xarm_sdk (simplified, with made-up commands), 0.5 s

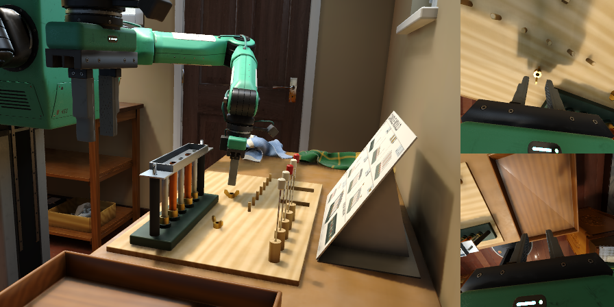R 485 -476 294, 0 0 -100, -6 -100 0, 34. L 492 139 65, -8 -2 -100, 23 -97 0, 32. Base. Camera 778 -922 387, -26 94 -22, 96 28 4
right.set_servo_cartesian([484.7, -476.3, 294.2, -179.8, -0.1, -3.3])
right.set_gripper_position(260)
left.set_servo_cartesian([492.4, 139.2, 65.1, 179.7, 4.8, 13.4])
left.set_gripper_position(246)
base.move(0.0, 0.0, 0.0)

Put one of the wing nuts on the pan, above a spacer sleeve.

right.set_servo_cartesian([484.9, -476.3, 294.2, -179.8, -0.1, -3.3])
left.set_servo_cartesian([492.9, 139.2, 30.3, 179.9, 4.9, 13.4])
base.move(0.0, 0.1, 0.0)
